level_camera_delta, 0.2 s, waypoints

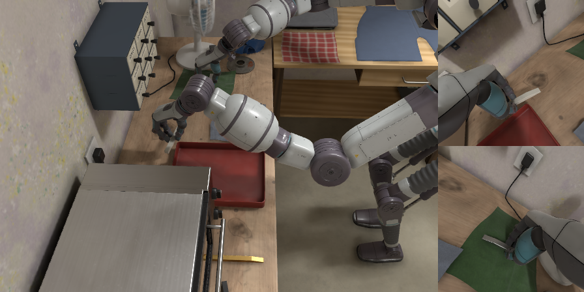R -85 1008 1281, 0 100 1, -98 0 20, 9, tips 22 42 153, 30 70 155, 6 72 154. L -195 937 911, 0 100 0, 96 0 -27, 9, tips 22 -42 153, 30 -70 155, 7 -71 154. Base. Camera 1855, -3 74 67, 100 4 0

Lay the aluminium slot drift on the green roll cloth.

R500503500500500500491t502519494i499488495m499495498 L500500500500500500491t503481494i500512495m500507497 B500500500
